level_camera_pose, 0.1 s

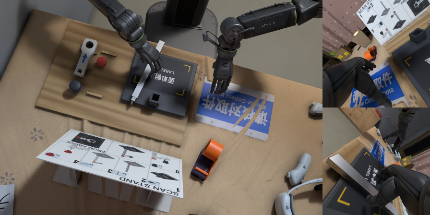R 57 1096 520, -2 98 -18, 89 -6 -46, 42, tips 13 12 104, 18 66 105, 3 66 105, -10 67 102, -23 69 92. L 287 1046 447, 0 100 0, 8 0 100, 81, tips 13 10 103, 18 -89 104, 3 -90 105, -11 -90 102, -24 -88 86. Base. Camera 1164, 9 95 30, 100 -9 0
R514774380498598482589494454042t500500500i500500500m500500500r500500500l500500500 L572762362500600500508500600081t500500500i500500500m500500500r500500500l500500500 B500500500

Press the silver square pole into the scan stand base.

R515775381500600495591498458042t499500500
